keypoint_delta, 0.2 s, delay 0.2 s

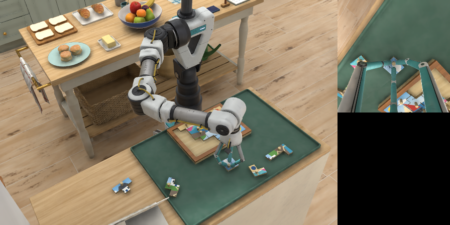R 162 1153 896, 0 100 0, -70 0 71, 15, tips 0 -15 198, 12 7 198, -12 7 198. Base. Camera 1193, -5 69 72, 100 7 0

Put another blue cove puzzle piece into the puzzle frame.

R500514500496501504503501497t500503500i496497500m504498500 B500500500
